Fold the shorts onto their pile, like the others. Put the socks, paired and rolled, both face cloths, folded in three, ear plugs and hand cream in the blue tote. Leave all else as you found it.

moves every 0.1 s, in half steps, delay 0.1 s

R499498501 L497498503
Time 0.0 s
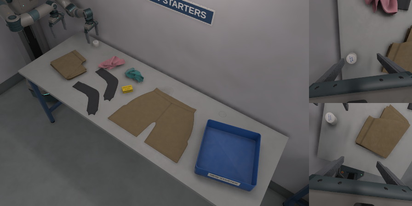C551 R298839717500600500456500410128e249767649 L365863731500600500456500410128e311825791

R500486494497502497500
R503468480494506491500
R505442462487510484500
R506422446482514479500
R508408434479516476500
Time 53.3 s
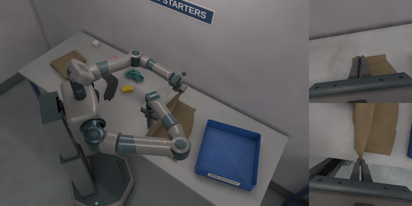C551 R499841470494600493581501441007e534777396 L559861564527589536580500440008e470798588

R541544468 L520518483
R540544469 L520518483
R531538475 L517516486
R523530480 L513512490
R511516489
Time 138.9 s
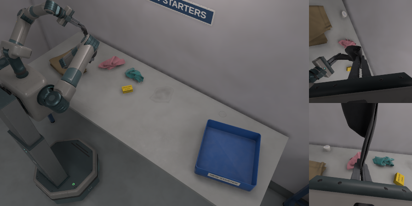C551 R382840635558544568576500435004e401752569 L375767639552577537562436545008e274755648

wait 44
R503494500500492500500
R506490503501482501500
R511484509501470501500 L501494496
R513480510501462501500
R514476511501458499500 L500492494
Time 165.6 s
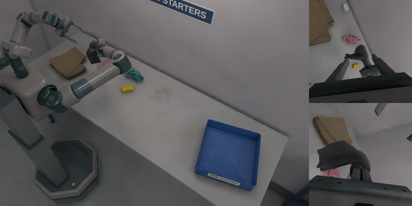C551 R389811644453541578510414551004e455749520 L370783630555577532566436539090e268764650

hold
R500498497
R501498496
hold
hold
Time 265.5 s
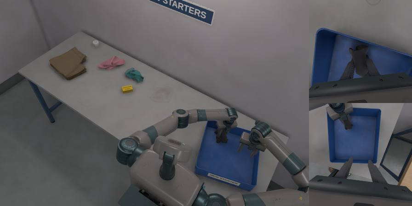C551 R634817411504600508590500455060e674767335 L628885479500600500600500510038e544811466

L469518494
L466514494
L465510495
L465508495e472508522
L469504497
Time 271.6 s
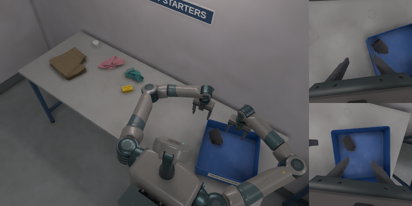C551 R631833452506599510584500445088e666773368 L584839494506599510587500450092e498788497

R494524568503506497500 L457482536504516499500
R497512540 L474488522
R497506517503502497503
R500500503503500500500 L496496501
hold
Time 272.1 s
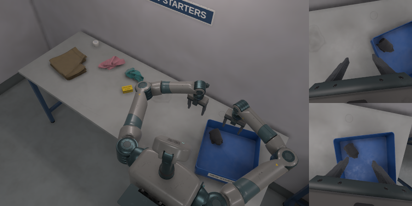C551 R630837464508599511582500443091e661775379 L577837501508599511582500442092e489786500

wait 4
R499498499
hold
R501498499 L500498497
hold
hold
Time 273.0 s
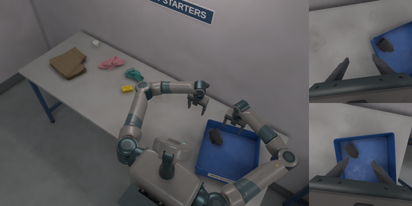C551 R630837464507599511582501443091e661775379 L577837501508599511582500443092e489786500

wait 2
B500501500
B501505500
B501511500
B502517500
B502522499
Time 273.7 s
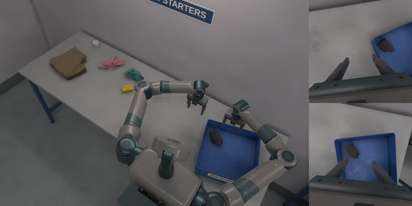C551 R629837465507599512582501443091e659775380 L576837502507599512582501443092e487786501

B503528499
B504534499
B505539500
B505543499
B505548499
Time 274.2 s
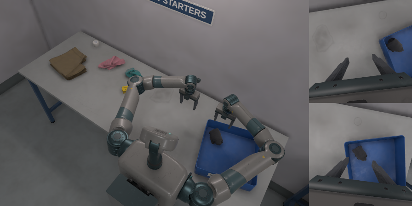C551 R616837476507599512582501443091e648775390 L563837514507599511582501442092e476786512

B506553499
B507557499
B507561499
L497498500 B507564499
B508567499
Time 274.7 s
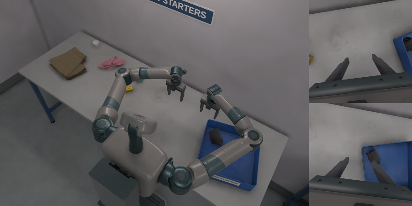C551 R594837496507599512582501442091e626775408 L541837533507599511582501442092e455786531

B508569499
B508572499
B508574498
B509575498
B509575499
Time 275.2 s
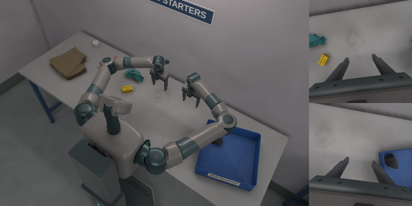C551 R567837520507599511581501442091e599775432 L514837558508599511581500442092e428786555

B509576499
B509576498
B509576498
B508574499
B508573499
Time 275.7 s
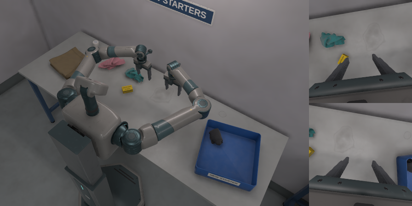C551 R537837547508599511581501441091e569775458 L485837585508599511581500441092e400786583

B508571499
B508569499
B508566499
B508564499
B507560499
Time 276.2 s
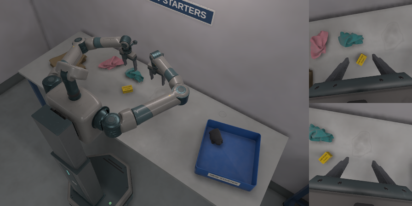C551 R511837571508599511581500441091e542775483 L458837609508599511581500441092e372786608

B506556499
B506552499
B506547499
B505542499
B504537499
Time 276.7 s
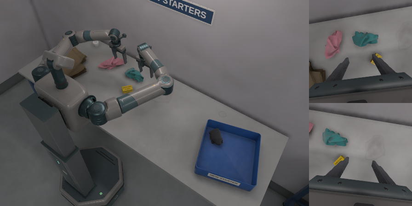C551 R490837590508599511581500441091e521775502 L438837628508599511580500441092e352786628

B503533499
B503527499
B503521500
R501498496 B502515500
B501510500
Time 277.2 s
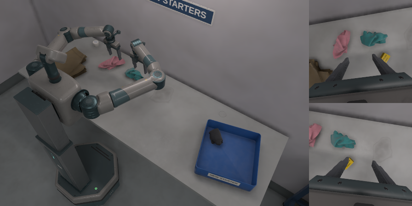C551 R479837600508599511581500441091e508775514 L427837639508599511580500440092e339786640

hold
hold
hold
hold
hold
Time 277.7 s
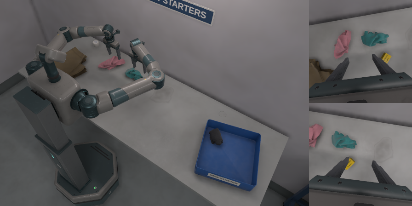C551 R479837600508599511580501441091e507775515 L427837639508599511580500440092e338786640

hold
R496498487503496497497 L513512507500506500494
R495496475506492497500 L530526516501512499485
R493496459510484496497 L551546529501520499500
R492494449513480496494 L565558537501528499491
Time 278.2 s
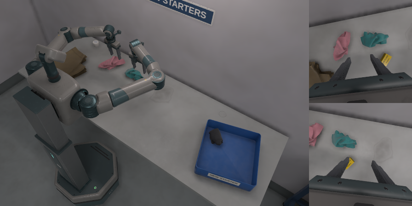C551 R478836598509599513582501443085e508775513 L430839641508599511578500437077e340787640

R488494442514476494500 L573568543501532499500
R488494439516476493496 L575572544503536497488
R482494436517474492500 L572576544503538497500
R481492432517472492496 L568578543504540496489
R477490431517470492500 L562578537503542494500
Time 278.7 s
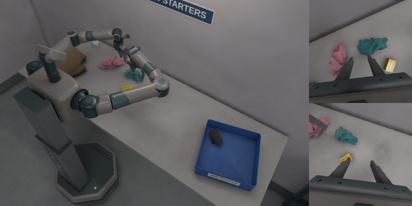C551 R476836587510596526590502457074e514777499 L444853649511599508561500421045e351793636

R474488430517468492496 L552576530503542494490
R469488432520468492500 L539574523504542496500
R468488433520468492496 L525572514504540496500e527532482
R464488435520468494500 L511568509503528497500
R462486439521466496496 L504564504
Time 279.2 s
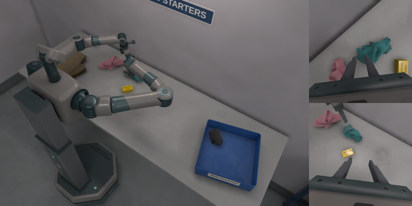C551 R471834573509591541598500478066e518778482 L454869655515599506536500407035e359800632

R459484439523464497500 L500560500501506499500
R459484442524464499500 L497556500
R465484450520470500500 L499544499
R473486462514476500500 L497532500
L497518500
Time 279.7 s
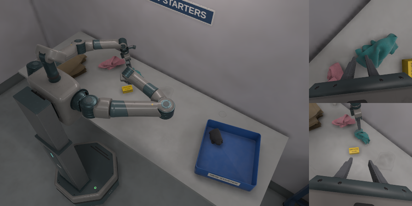C551 R464831562499583555600500502062e520781462 L454881655516599506532500405035e361806630

R492496491503492500497
R493498499501496501497
hold
R496498499500500500500
hold
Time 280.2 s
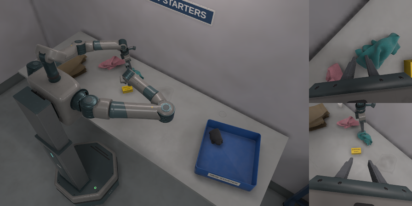C551 R463830560496582557600500507059e519782457 L454882655516598506532500405035e361808629

hold
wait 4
L496498501
hold
hold
hold
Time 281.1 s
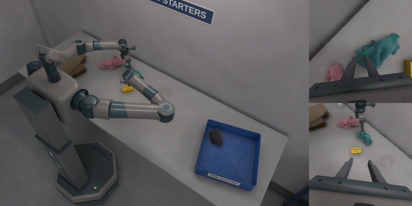C551 R463830560496582557600500507059e519782457 L454882655516598506532500405035e361808629

hold
L496504499500500500497
L494510500
L493518501
L493524501
L491528503
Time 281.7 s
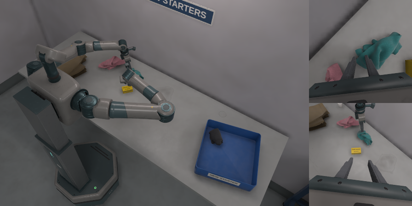C551 R463830560496582557600500507059e519782457 L454884656516599506532500405035e361808629

L491528503
L491524503499500499495
L493518501
L494510500
hold
